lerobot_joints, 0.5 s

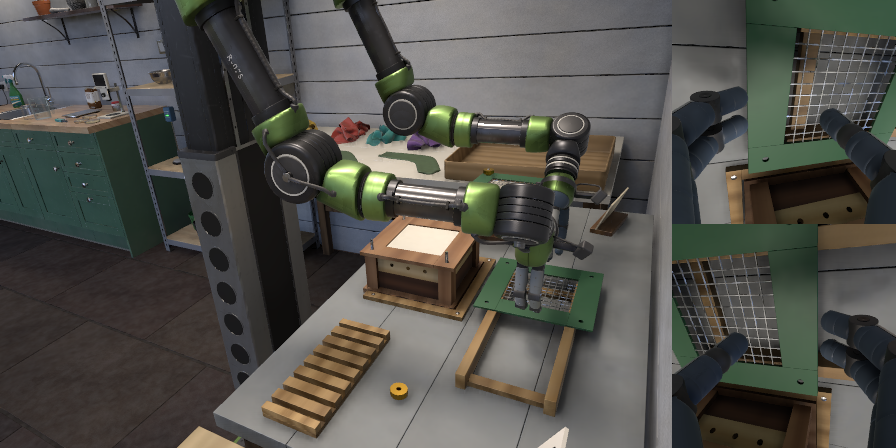R joints -7 18 69 56 -83 91, 566 -30 80, 0 27 -96, 1 -96 -27, 54, tips 0 -36 146, 12 35 147, -12 35 146. L joints 5 16 71 55 -91 86, 563 131 79, 0 -27 -96, 2 -96 27, 53, tips 0 36 146, 12 -34 147, -12 -34 146. Torso joints 788. Base. Camera 702 -812 565, -52 75 -40, 84 53 -10
{"right_j1.pos": -7.3, "right_j2.pos": 17.5, "right_j3.pos": 69.3, "right_j4.pos": 55.9, "right_j5.pos": -82.7, "right_j6.pos": 90.9, "right_grip.pos": 43, "right_thumb_x.pos": 0.0, "right_thumb_y.pos": -36.0, "right_thumb_z.pos": 145.5, "right_index_x.pos": 11.5, "right_index_y.pos": 35.0, "right_index_z.pos": 146.8, "right_middle_x.pos": -11.5, "right_middle_y.pos": 34.8, "right_middle_z.pos": 146.3, "left_j1.pos": 4.5, "left_j2.pos": 16.1, "left_j3.pos": 71.2, "left_j4.pos": 55.4, "left_j5.pos": -91.3, "left_j6.pos": 85.6, "left_grip.pos": 42, "left_thumb_x.pos": 0.0, "left_thumb_y.pos": 35.8, "left_thumb_z.pos": 145.7, "left_index_x.pos": 11.5, "left_index_y.pos": -34.4, "left_index_z.pos": 146.7, "left_middle_x.pos": -11.5, "left_middle_y.pos": -34.5, "left_middle_z.pos": 146.5, "t1.pos": 788.4, "forward.pos": 0.0, "left.pos": 0.0, "turn_left.pos": 0.0}

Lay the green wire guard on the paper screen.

{"right_j1.pos": -8.4, "right_j2.pos": 18.4, "right_j3.pos": 62.6, "right_j4.pos": 56.1, "right_j5.pos": -78.4, "right_j6.pos": 86.6, "right_grip.pos": 43, "right_thumb_x.pos": 0.0, "right_thumb_y.pos": -36.1, "right_thumb_z.pos": 145.5, "right_index_x.pos": 11.5, "right_index_y.pos": 35.4, "right_index_z.pos": 146.9, "right_middle_x.pos": -11.5, "right_middle_y.pos": 35.1, "right_middle_z.pos": 146.3, "left_j1.pos": 4.1, "left_j2.pos": 16.8, "left_j3.pos": 64.8, "left_j4.pos": 55.4, "left_j5.pos": -87.7, "left_j6.pos": 81.5, "left_grip.pos": 43, "left_thumb_x.pos": 0.0, "left_thumb_y.pos": 36.1, "left_thumb_z.pos": 145.7, "left_index_x.pos": 11.5, "left_index_y.pos": -34.5, "left_index_z.pos": 146.5, "left_middle_x.pos": -11.5, "left_middle_y.pos": -34.8, "left_middle_z.pos": 146.5, "t1.pos": 788.4, "forward.pos": -0.1, "left.pos": 0.0, "turn_left.pos": 0.0}
